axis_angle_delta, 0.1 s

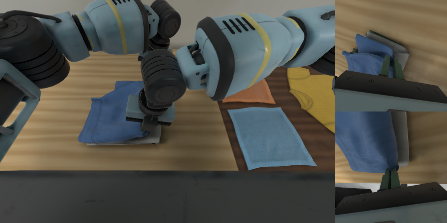R 362 69 897, 0 29 -96, 1 -96 -29, 4. L 594 71 893, -1 30 -96, 1 -96 -30, 10. Base. Head 0 58. Camera 198 0 1252, 53 0 -85, 0 -100 0

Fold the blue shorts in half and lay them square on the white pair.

right position: 0.0 -1.0 -1.0; rotation: 1.00 0.00 0.00 1.5; gripper: 0.0
left position: 0.0 -1.1 -1.0; rotation: 1.00 0.00 0.00 1.5; gripper: 0.6
base: 0.0 0.0 0.0
head: 0.0 -0.1
